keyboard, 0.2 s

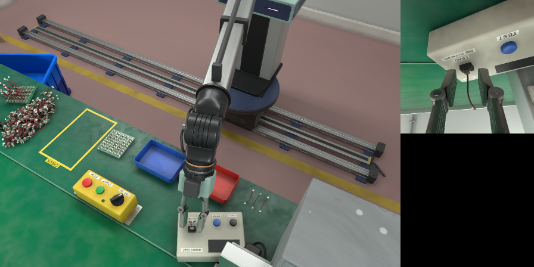R -18 712 309, -11 84 -53, 94 -7 -32, 30. Camera 786, 0 78 63, 100 0 0

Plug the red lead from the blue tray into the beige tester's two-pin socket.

> d2 r4 w5
